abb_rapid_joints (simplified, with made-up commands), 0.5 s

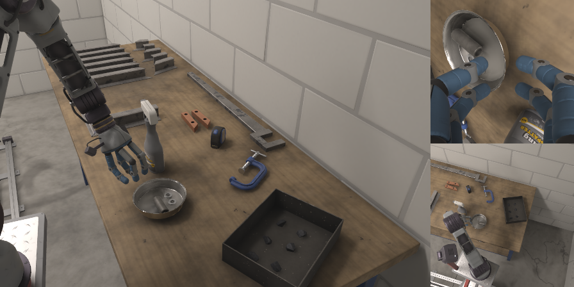R joints -57 33 120 136 -46 145, 571 292 976, 33 -41 -85, -53 66 -52, 31, tips 18 -24 147, 18 24 147, -18 24 147, -18 -24 146. Torso joints 498. Base. Camera 504 -559 1623, 29 78 -55, 94 -34 0
MoveAbsJ [-57.3,33.5,120.4,136.4,-46.2,144.8], v10, fine, tool0;
g_MoveTo 31.4;
Set_thumb [18.4,-23.5,146.8];
Set_index [18.4,23.9,146.8];
Set_middle [-18.4,23.9,146.8];
Set_ring [-18.4,-23.5,146.5];
Set_torso [497.7];
Set_base [0.0,0.0,0.0];

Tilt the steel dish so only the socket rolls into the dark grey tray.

MoveAbsJ [-54.7,38.1,121.6,130.2,-41.4,150.0], v100, fine, tool0;
g_MoveTo 31.6;
Set_thumb [18.4,-23.7,146.9];
Set_index [18.4,24.2,146.9];
Set_middle [-18.4,24.2,146.9];
Set_ring [-18.4,-24.4,146.9];
Set_base [0.0,0.1,0.0];
